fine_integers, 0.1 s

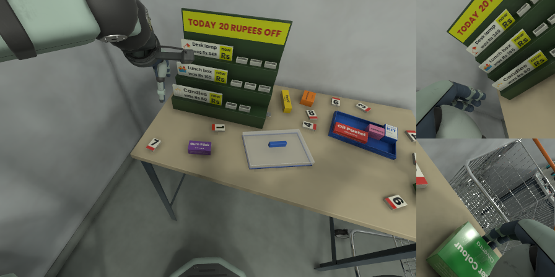R 310 -677 25, 0 0 -100, -27 -96 0, 59, tips 13 2 105, 20 74 106, 5 73 105, -8 34 55. L 525 88 279, 0 0 -100, -100 0 0, 81, tips 13 10 103, 18 -89 104, 3 -89 105, -11 -90 102. Base. Camera 129 -5 567, 62 -2 -79, -4 -100 0
31045,-67697,2535,-31106,4232,-18,5867,1255,239,10507,1978,7400,10574,535,7331,10515,-815,3400,5542,52501,8795,27896,22208,-22217,-39,8060,1262,1029,10332,1773,-8900,10427,337,-8949,10526,-1055,-9013,10209,0,0,0

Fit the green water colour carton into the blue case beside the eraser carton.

31077,-67707,2526,-31101,4223,-28,4086,1258,891,10505,1978,7128,10570,535,7084,10550,-815,3400,5243,52526,8782,27890,22205,-22212,-27,8060,1262,1029,10332,1773,-8900,10427,337,-8949,10526,-1055,-9013,10209,-2,3,3
